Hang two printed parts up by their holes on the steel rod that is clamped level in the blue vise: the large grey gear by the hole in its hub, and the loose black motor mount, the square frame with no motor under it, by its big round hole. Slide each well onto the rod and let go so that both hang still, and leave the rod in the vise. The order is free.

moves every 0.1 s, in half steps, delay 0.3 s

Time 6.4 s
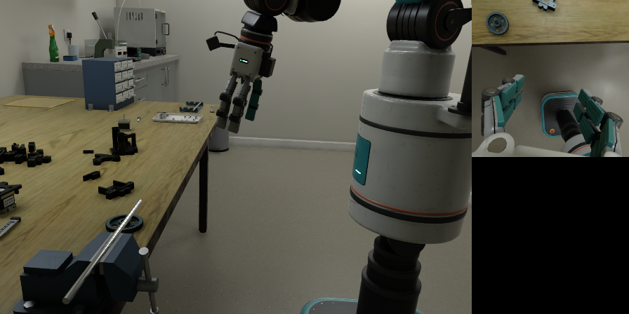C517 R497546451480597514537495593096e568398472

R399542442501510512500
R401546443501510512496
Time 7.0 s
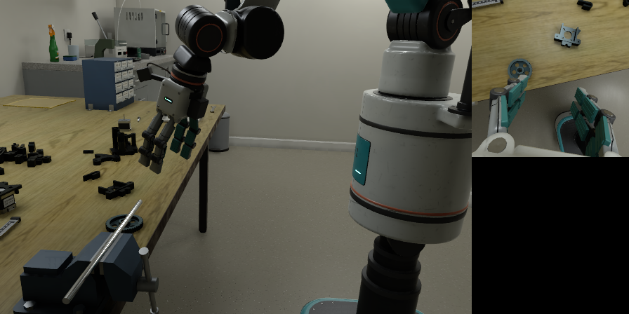C517 R463563432471594520550497587085e545420456

R456552476499506508500
R473536485499504506500
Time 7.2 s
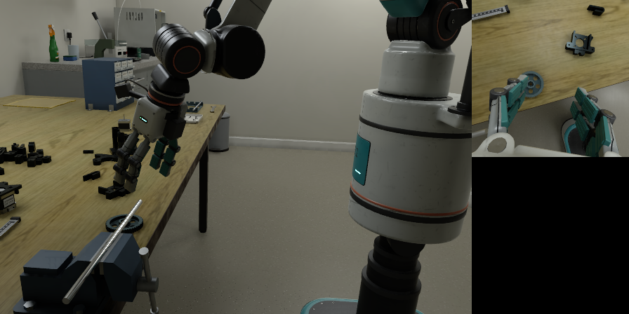C517 R453571426468592522553498585085e539430451

R488516495
R498504500
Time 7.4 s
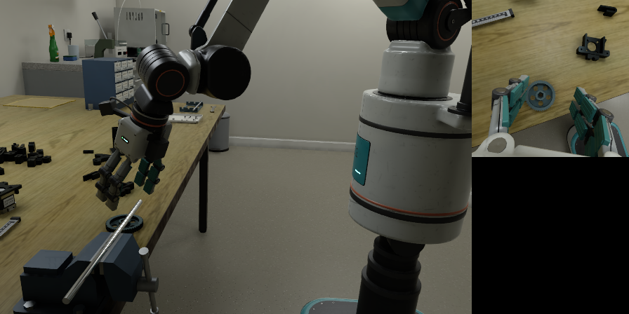C517 R448577423466591523555499583082e535437448

hold
hold
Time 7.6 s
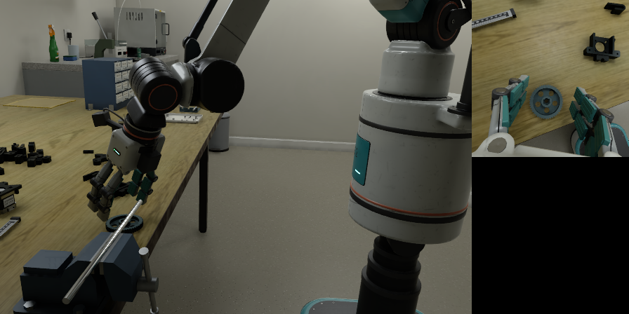C517 R446580423465591524556500583082e534440447

hold
hold
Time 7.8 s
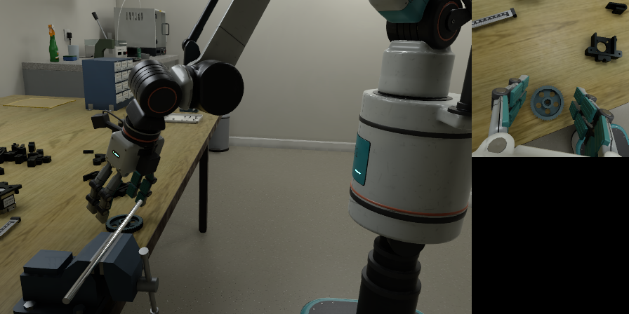C517 R446580423465591524556500583082e534441447

R502494500
R502492502
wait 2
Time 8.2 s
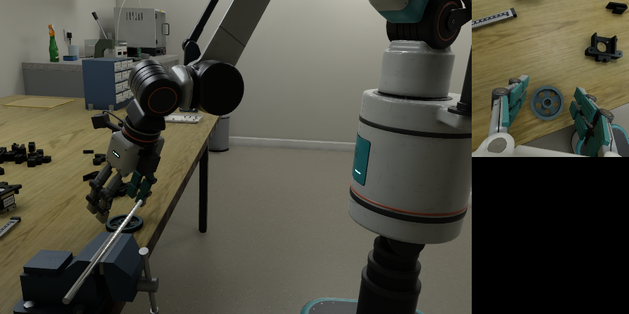C517 R446580423465591524556500583082e534440447

hold
R504502502
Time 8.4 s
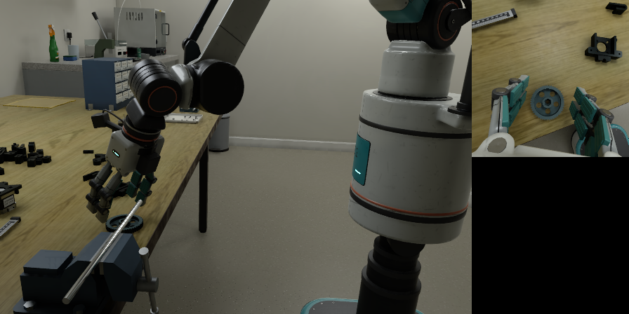C517 R446580423465591524556500583082e534440447

R504508500
R504516500
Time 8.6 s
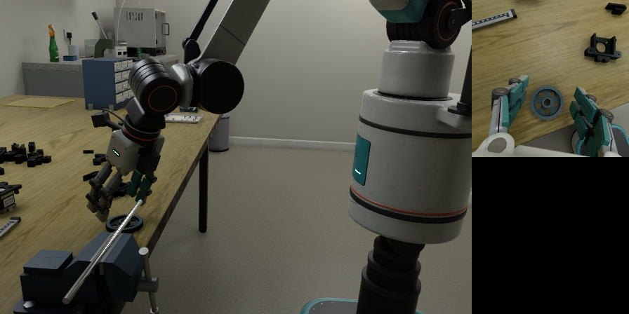C517 R446580423465591524556500583082e534440447

R504520500500500500496
R504518502
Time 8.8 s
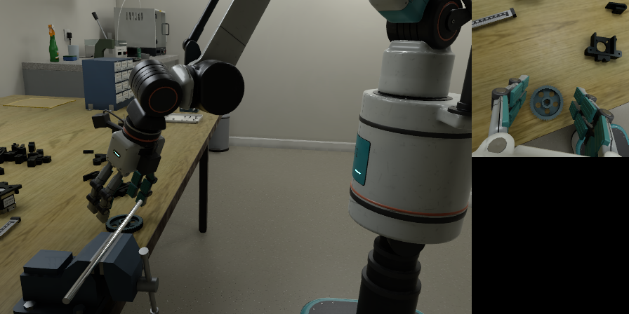C517 R447581423465591524556500583082e534441447

R502512502
hold
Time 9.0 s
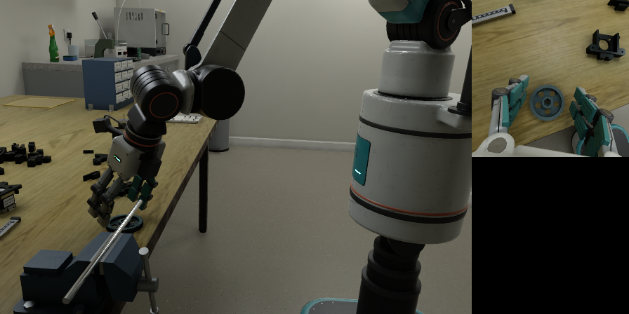C517 R447584423465591524556500583082e533443446

hold
R502496502500500502483
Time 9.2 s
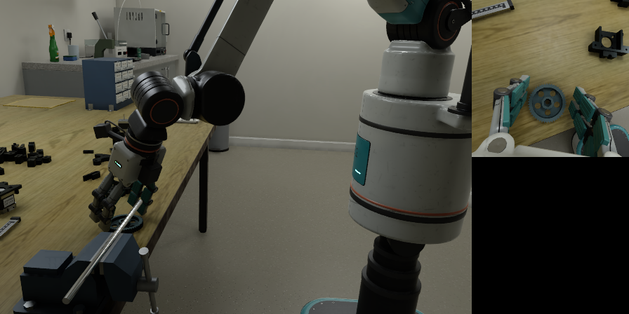C517 R447585423465591524556500583078e532444446

hold
hold
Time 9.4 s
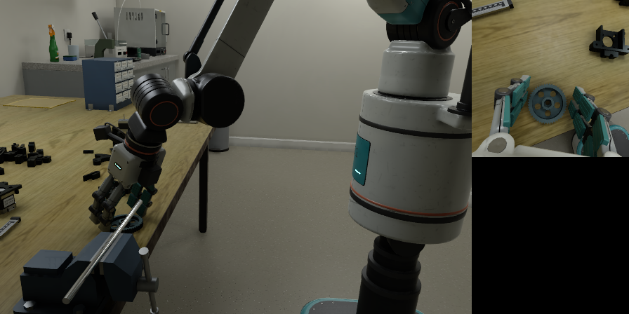C517 R447586423465591524556500583078e532444446

hold
hold
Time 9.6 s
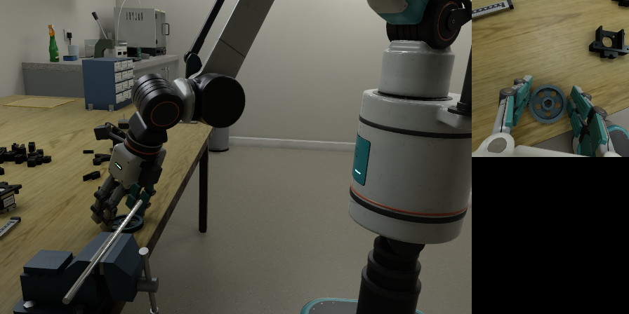C517 R447586423464590524556500583070e532444446

hold
R502490500498502500500
R504482502496504500500
R505468507486512499500
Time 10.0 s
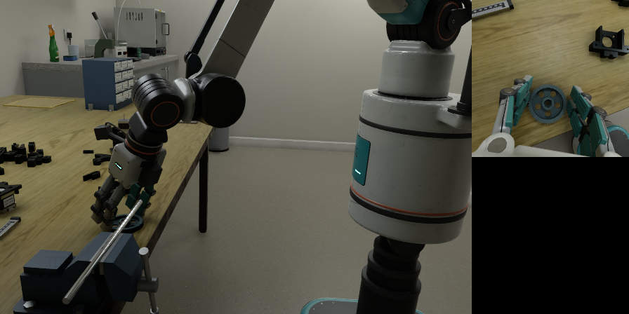C517 R447586423465590524556500583070e532444446

R507458509474522496500
R513450509459534490500
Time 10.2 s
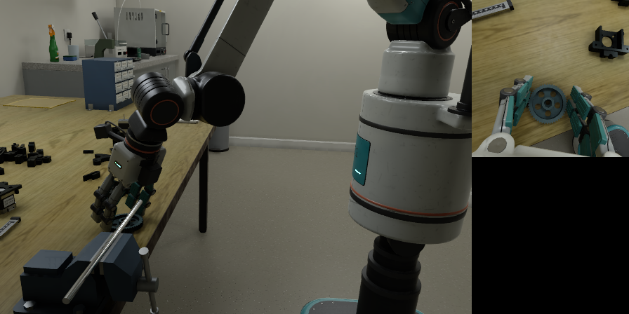C517 R447584423465591523557501582070e533443446

R519448510449544487500
R528452507444552481500
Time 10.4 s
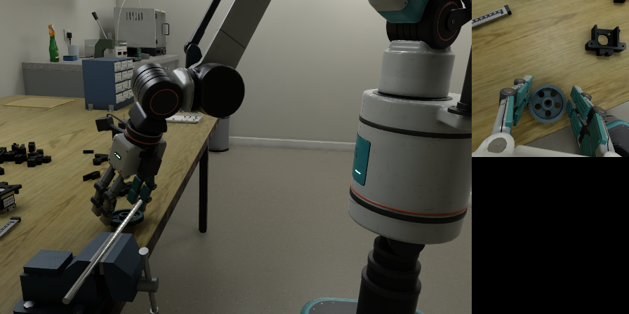C517 R448580423468593517564507577070e534438450

R536460503442556474500
R540470498445556469500
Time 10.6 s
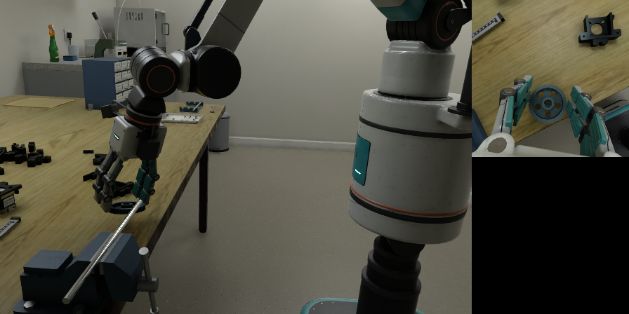C517 R449574424474597504576517563070e535432456

R541478492447556463500
R539486488450556457500
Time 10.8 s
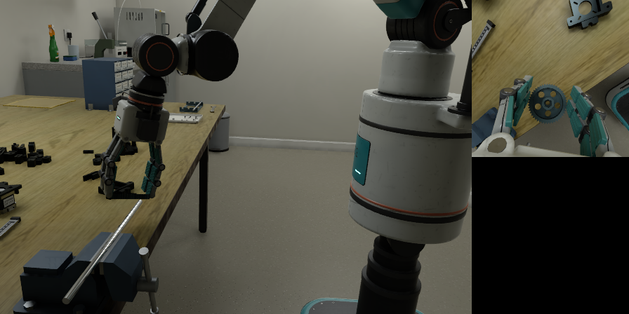C517 R453570425483598488589521540070e536427462

R536490485452552453500
R530494483458546452500
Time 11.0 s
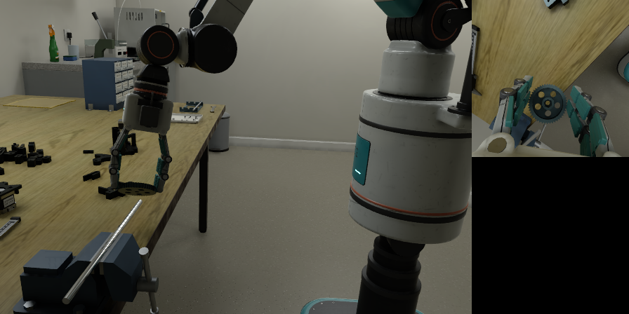C517 R458568424491595471598514517070e535425467

R522500484468538457500
R515500487477526468500
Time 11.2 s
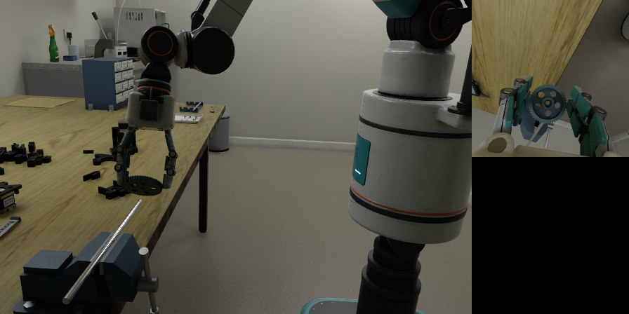C517 R461567422499589455600498495070e533427471

R509500493486514479500
R506500497493506489500
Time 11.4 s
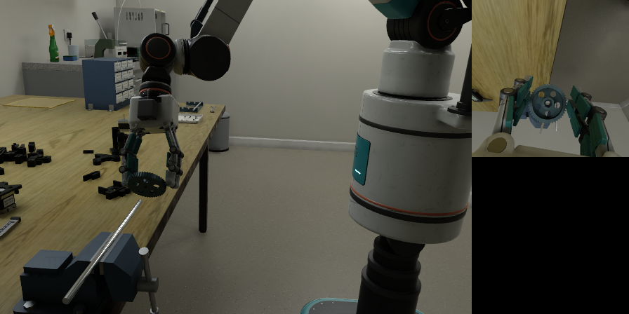C517 R464567420506583444596480482070e530430473

hold
hold
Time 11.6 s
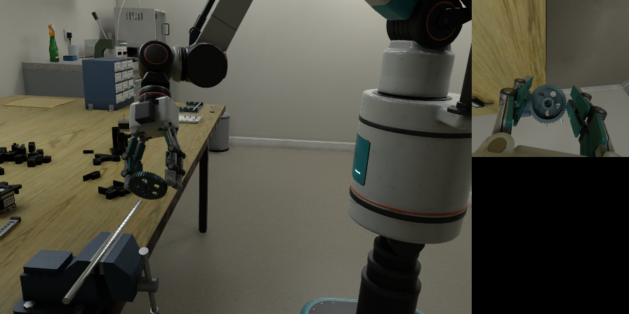C517 R465567419510579439593471477070e528432474

hold
R501498492
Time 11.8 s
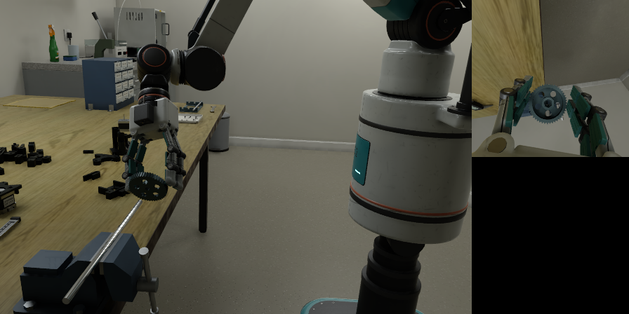C517 R465568419510578438592470477070e528433474

R500498482
R499498470
R499500464500500502500
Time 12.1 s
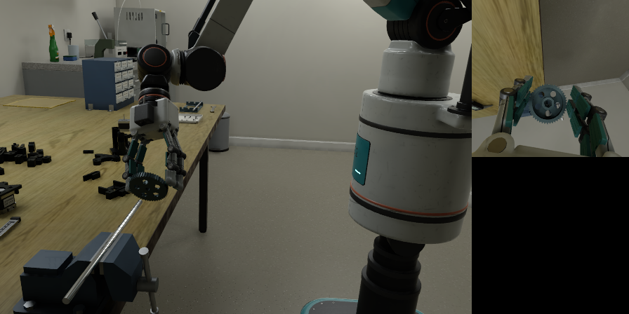C517 R465568418510578438592470477070e528433474

R499500468
R500498476
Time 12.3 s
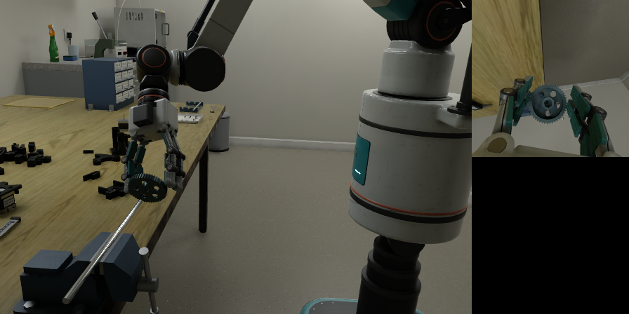C517 R464568416510578438592470477070e528434472

R499498484
R499498488
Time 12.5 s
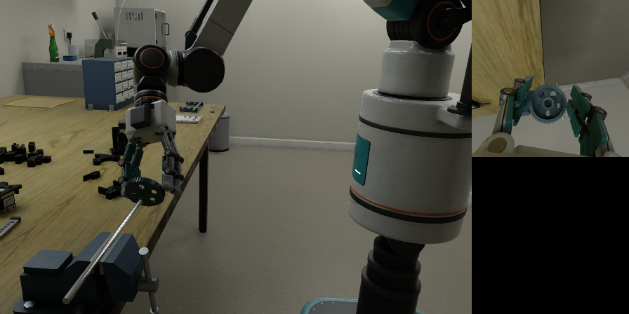C517 R464568411510578438593470477070e528434470

R501500494
R502502500
